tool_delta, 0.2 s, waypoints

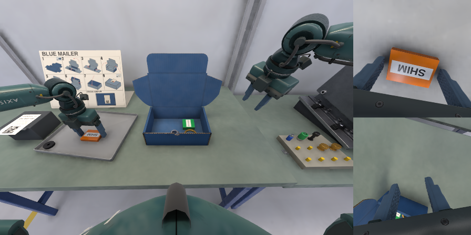R 270 235 352, 1 97 25, 50 21 -84, 43. L -363 386 334, 0 100 0, 100 0 -6, 91. Base. Head 0 41. Camera 407, 0 66 75, 100 0 0

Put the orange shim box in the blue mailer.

L500500500499500500477 B500500500 E500500
